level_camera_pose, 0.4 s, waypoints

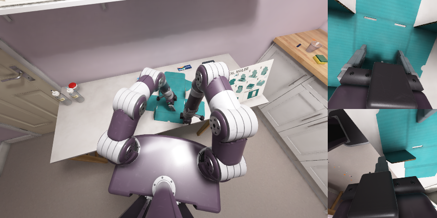R 153 788 312, 0 100 1, 13 -1 99, 0. L 87 825 476, 37 93 -5, -13 0 -99, 88. Base. Camera 844, 0 88 47, 100 0 0
R538697328500600501513499599000 L522706369537593495487500401088 B500500500

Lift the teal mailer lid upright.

R540688338500600501513499599000 L522708369537593495487500401088
